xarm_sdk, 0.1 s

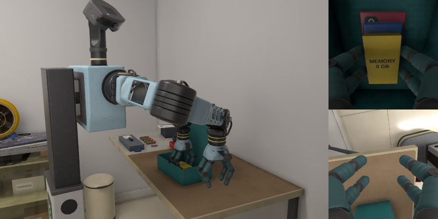R 334 -367 138, 1 3 -100, -97 23 0, 47, tips 19 -32 131, 19 31 131, -19 31 131, -19 -31 131. L 446 7 44, 0 0 -100, 100 0 0, 48, tips 19 31 131, 19 -34 131, -19 -33 131, -19 32 131. Base. Camera -246 -1048 541, 48 86 -17, 87 -49 -1
right.set_servo_cartesian([333.9, -366.9, 137.9, -180.0, 1.6, -103.5])
right.set_gripper_position(357)
right.move_thumb(18.5, -31.7, 131.2)
right.move_index(18.6, 31.4, 130.9)
right.move_middle(-18.6, 31.1, 131.0)
right.move_ring(-18.6, -31.0, 131.0)
left.set_servo_cartesian([446.2, 6.9, 44.5, 179.9, 0.0, 90.0])
left.set_gripper_position(368)
left.move_thumb(18.6, 30.8, 130.9)
left.move_index(18.6, -33.7, 131.1)
left.move_middle(-18.6, -32.8, 130.7)
left.move_ring(-18.6, 32.0, 130.7)
base.move(0.0, 0.0, 0.0)

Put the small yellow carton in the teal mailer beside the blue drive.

right.set_servo_cartesian([364.2, -300.3, 133.0, -180.6, 5.7, -99.6])
right.set_gripper_position(376)
right.move_thumb(18.5, -32.8, 131.2)
right.move_index(18.6, 33.3, 130.9)
right.move_middle(-18.6, 33.0, 131.0)
right.move_ring(-18.6, -32.9, 131.0)
left.set_servo_cartesian([442.9, 13.9, 96.8, 179.9, 0.0, 90.0])
left.set_gripper_position(419)
left.move_thumb(18.7, 34.0, 130.9)
left.move_index(18.6, -36.9, 131.1)
left.move_middle(-18.6, -36.0, 130.7)
left.move_ring(-18.6, 35.4, 130.7)
